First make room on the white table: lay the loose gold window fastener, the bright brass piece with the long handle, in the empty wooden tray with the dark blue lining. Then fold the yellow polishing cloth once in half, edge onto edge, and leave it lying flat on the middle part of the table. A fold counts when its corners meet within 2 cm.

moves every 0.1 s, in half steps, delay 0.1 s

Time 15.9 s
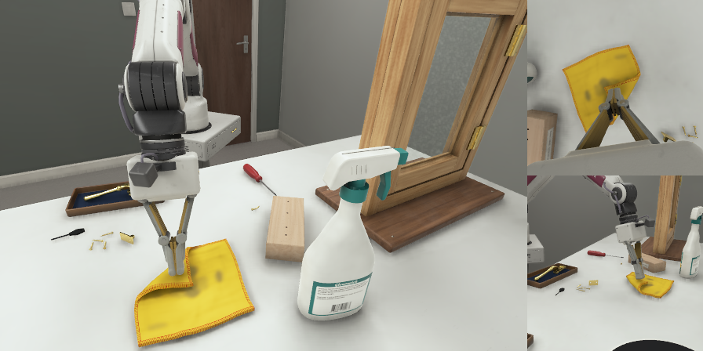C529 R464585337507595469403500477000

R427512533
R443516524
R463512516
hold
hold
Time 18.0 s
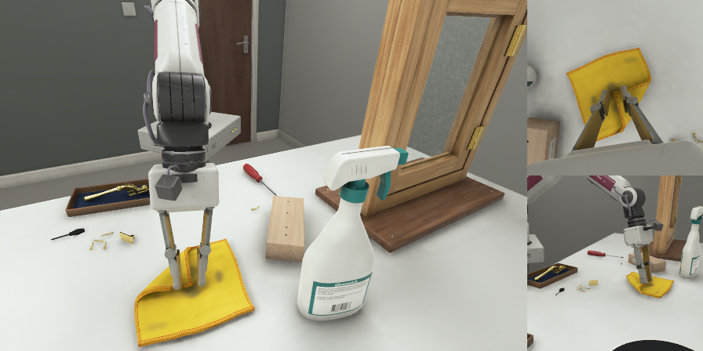C529 R472589333502595469403495477025

hold
R500500500500500500475
hold
hold
hold
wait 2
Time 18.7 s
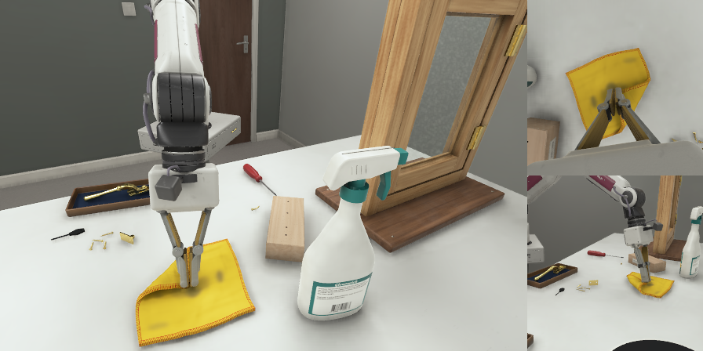C529 R472589333502595469403495477002

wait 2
R490488503
R479476508
R458462519
R440460528
R421476535
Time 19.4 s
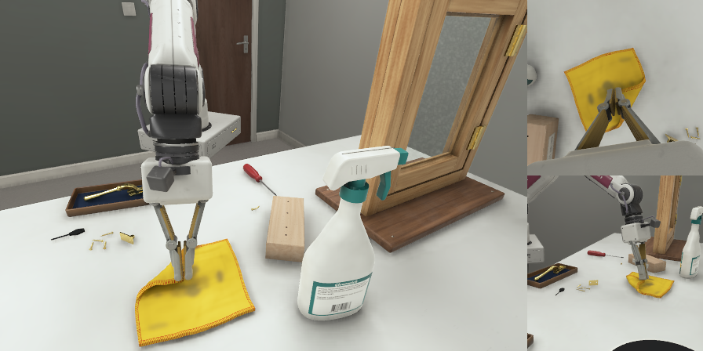C529 R467585335502595468403495477002

R415500541
R422520537
R439528531
R462522517
hold
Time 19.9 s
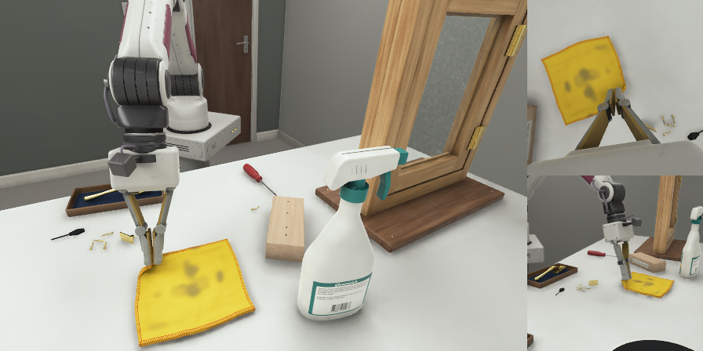C529 R454587342502595469403495477002

hold
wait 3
R501500502500500500523
hold
hold
hold
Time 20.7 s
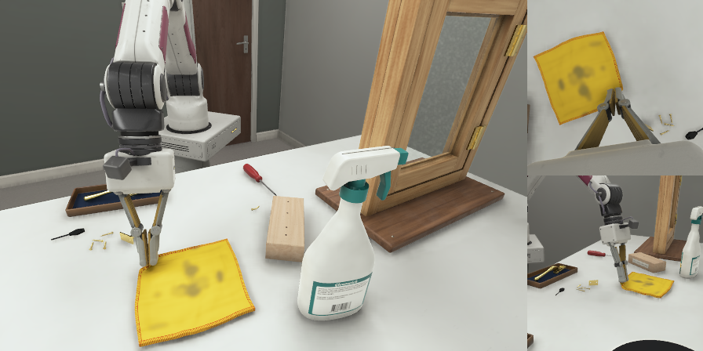C529 R453588342502595469403495477014

hold
hold
R502492499
R502478499
R513462498
R533448499500496500500
